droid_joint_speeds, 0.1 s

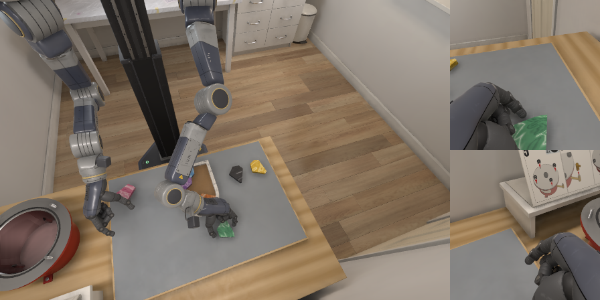R joints -40 -2 35 104 -10 -52 67, 521 -170 104, 43 44 -79, 71 -71 0, 48, tips 15 4 125, 15 89 126, 6 43 74, -10 40 66, -21 39 59. L joints -11 53 -62 30 3 -85 158, 629 120 27, 51 8 -86, 15 -99 0, 39, tips 16 -9 125, 15 -83 126, 6 -44 74, -10 -40 66, -21 -39 60. Torso joints 676. Base. Camera 770 44 763, -49 21 -85, 33 94 4

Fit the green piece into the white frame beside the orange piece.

[0.00, 0.00, 0.00, 0.00, 0.00, 0.00, 0.00, 0.50, 0.000, 0.000, 0.000, 0.000, 0.000, 0.000, 0.000, 0.000, 0.000, 0.000, 0.000, 0.000, 0.000, 0.000, 0.000, 0.00, 0.00, 0.00, 0.00, 0.00, 0.00, 0.00, 0.67, 0.000, 0.000, 0.000, 0.000, 0.000, 0.000, 0.000, 0.000, 0.000, 0.000, 0.000, 0.000, 0.000, 0.000, 0.000, 0.000, 0.000, 0.000, 0.00]
